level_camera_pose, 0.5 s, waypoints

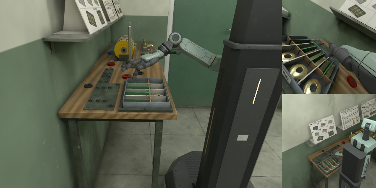R 30 358 962, -22 96 -18, -92 -26 -30, 12, tips 69 124 88, 34 127 148, 6 184 122, -23 174 117. Base. Camera 407, 1 43 90, 100 -2 0
R508590491478596482408474470012t500500500i500500500m500500500r500500500 B500500500

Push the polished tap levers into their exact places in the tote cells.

R507596493479596482408474470012r500499500
